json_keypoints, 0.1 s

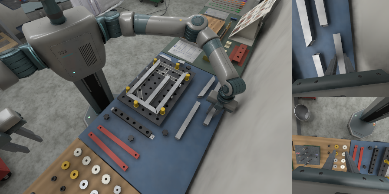R 425 -315 257, 0 0 -100, -24 97 0, 38. L 713 448 17, 2 1 -100, 96 29 2, 25. Base. Camera 771 -50 755, -44 30 -85, 60 80 -2
{"right": {"points": [425.3, -315.4, 376.7, 432.4, -342.9, 256.6, 418.4, -286.8, 256.8]}, "left": {"points": [711.0, 447.4, 137.2, 734.3, 454.8, 17.7, 691.7, 441.7, 16.8]}, "base": [0.0, 0.0, 0.000]}

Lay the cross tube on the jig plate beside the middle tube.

{"right": {"points": [425.4, -315.2, 376.8, 432.4, -342.6, 256.6, 418.4, -286.5, 256.9]}, "left": {"points": [710.9, 447.2, 142.6, 728.7, 452.9, 22.9, 697.4, 443.4, 22.3]}}
